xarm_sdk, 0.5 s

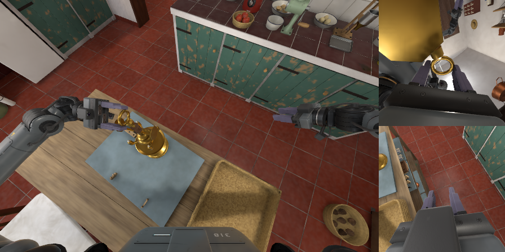R 471 -404 270, 45 46 -77, 71 -70 0, 36. L 381 210 425, -24 -96 16, 86 -14 49, 54. Base. Head 0 69. Camera 216 0 778, 36 0 -93, 0 -100 0
right.set_servo_cartesian([470.6, -403.8, 270.0, 179.8, -39.9, 45.7])
right.set_gripper_position(327)
left.set_servo_cartesian([380.8, 210.1, 425.3, 71.9, 58.9, -29.9])
left.set_gripper_position(487)
base.move(0.0, 0.0, 0.0)
head.move(-0.1, 68.7)

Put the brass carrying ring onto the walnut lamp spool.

right.set_servo_cartesian([470.6, -403.6, 270.0, 179.8, -39.9, 45.7])
left.set_servo_cartesian([380.2, 207.8, 421.1, 72.2, 58.8, -29.5])
left.set_gripper_position(397)
head.move(0.1, 68.6)
